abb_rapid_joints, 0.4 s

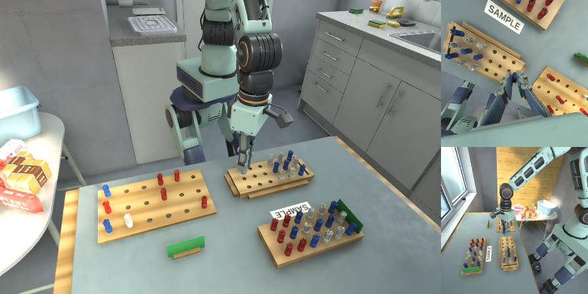R joints 41 28 20 107 -14 46 -44, 454 -202 107, 0 -1 -100, 50 -87 1, 13. Torso joints 348. Base. Camera 828 -549 563, -63 46 -63, 56 83 4
MoveAbsJ [41.0,28.5,19.7,107.3,-13.5,46.1,-44.1], vmax, fine, tool0;
g_MoveTo 12.9;
Set_torso [348.5];
Set_base [0.0,0.0,0.0];

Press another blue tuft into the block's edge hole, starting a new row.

MoveAbsJ [32.5,30.3,19.9,105.5,-14.1,46.2,-35.2], vmax, fine, tool0;
g_MoveTo 0.0;
Set_base [0.0,0.1,0.0];
